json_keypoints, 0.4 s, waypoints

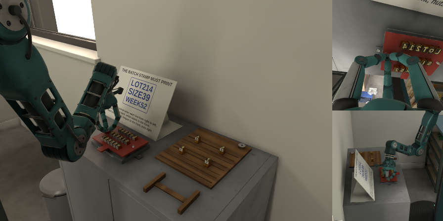R 351 305 954, 0 0 -100, -10 -100 0, 13, tips 0 -15 152, 13 7 152, -13 8 152. Base. Camera 89 -520 1426, 49 76 -43, 84 -54 0
{"arm": {"points": [350.9, 305.8, 1074.0, 352.4, 321.7, 953.9, 349.2, 288.8, 954.0], "thumb": [0.0, -14.6, 152.3], "index": [12.7, 7.3, 152.5], "middle": [-13.1, 7.6, 152.3]}, "base": [0.0, 0.0, 0.000]}

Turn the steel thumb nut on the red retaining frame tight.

{"arm": {"points": [350.4, 305.6, 1077.6, 356.9, 320.4, 957.6, 343.6, 290.4, 957.7], "thumb": [0.0, -15.5, 152.2], "index": [13.1, 8.1, 152.7], "middle": [-13.1, 7.1, 152.8]}, "base": [0.2, 0.0, 0.000]}
